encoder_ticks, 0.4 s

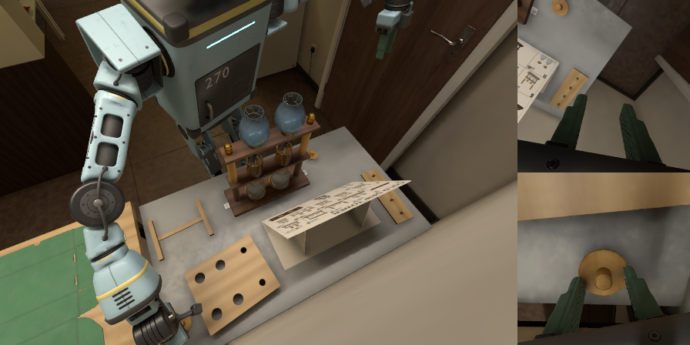R joints 75 53 -103 42 -74 54 -98, 458 -591 748, 0 -1 -100, 99 -10 0, 44. L joints 105 75 -69 117 94 -103 42, 400 386 1160, 18 0 -98, 0 100 0, 38. Torso joints 496. Base. Camera 612 -408 1604, -36 37 -86, 72 69 0
2902,2646,874,2521,1208,2666,929,44,3238,2896,1265,3378,3116,880,2529,38,496,0,0,2048

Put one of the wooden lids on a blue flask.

2902,2647,874,2522,1207,2666,930,3,3238,2896,1265,3378,3116,880,2529,38,496,0,0,2048
